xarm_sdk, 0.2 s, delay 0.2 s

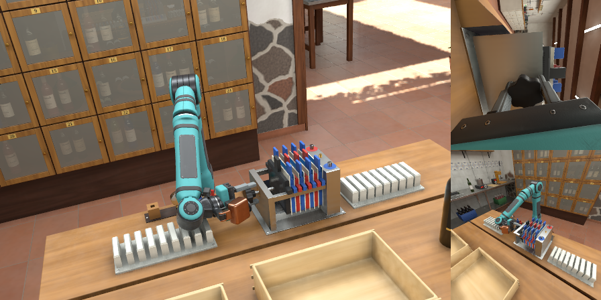R 513 190 998, -33 94 -2, -17 -4 98, 50. Base. Camera 1771 101 1829, -89 1 -46, 7 99 -12
arm.set_servo_cartesian([513.5, 189.7, 997.6, 91.2, 9.9, -160.2])
arm.set_gripper_position(383)
base.move(0.0, 0.0, 0.0)

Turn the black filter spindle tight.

arm.set_servo_cartesian([513.6, 188.6, 997.8, 91.9, 11.8, -160.1])
arm.set_gripper_position(507)
base.move(0.0, -0.1, 0.0)
